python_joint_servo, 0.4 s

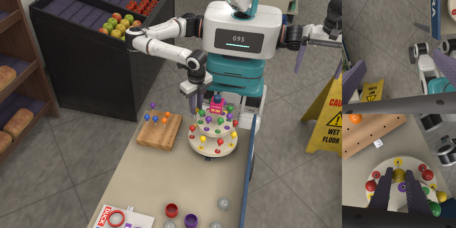R joints 99 36 -90 107 -77 93 -159, 404 -123 129, -7 3 -100, -77 64 7, 24. L joints 146 58 -105 103 -52 115 -130, 340 300 353, 0 0 -100, 0 -100 0, 128. Torso joints 315. Base. Camera 1386 26 1027, -71 -19 -68, -25 97 0
right.servo_j([1.736, 0.633, -1.572, 1.874, -1.337, 1.618, -2.768])
right.gripper.move(0.024)
left.servo_j([2.550, 1.007, -1.829, 1.795, -0.916, 2.009, -2.272])
left.gripper.move(0.128)
torso.move(0.315)
base.move(0.000, 0.000, 0.000)

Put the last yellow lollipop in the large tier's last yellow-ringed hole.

right.servo_j([1.711, 0.650, -1.574, 1.876, -1.346, 1.596, -2.785])
right.gripper.move(0.021)
left.servo_j([2.550, 1.006, -1.829, 1.794, -0.916, 2.008, -2.272])
